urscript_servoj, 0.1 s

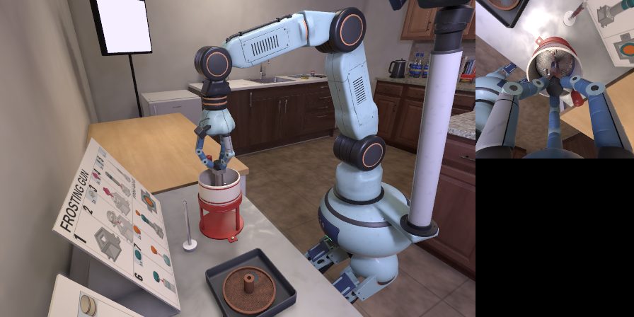R joints -10 6 91 -3 74 70, 436 72 209, 0 -1 -100, 52 -86 1, 22, tips 0 -18 146, 17 9 146, -17 9 146. Torso joints 190. Base. Camera 492 681 498, -16 -89 -42, -98 18 -2
servoj([-0.1779, 0.0980, 1.5845, -0.0436, 1.2840, 1.2139])
rq_move(216)
set_thumb([0.000, -0.018, 0.146])
set_index([0.017, 0.009, 0.146])
set_middle([-0.017, 0.009, 0.146])
set_torso([0.190])
set_base([0.000, 0.000, 0.0000])

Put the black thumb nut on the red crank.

servoj([-0.1781, 0.0990, 1.5856, -0.0469, 1.2805, 1.6949])
rq_move(243)
set_thumb([0.000, -0.006, 0.140])
set_index([0.001, 0.000, 0.138])
set_middle([-0.002, 0.001, 0.138])
set_base([0.000, 0.000, -0.0002])
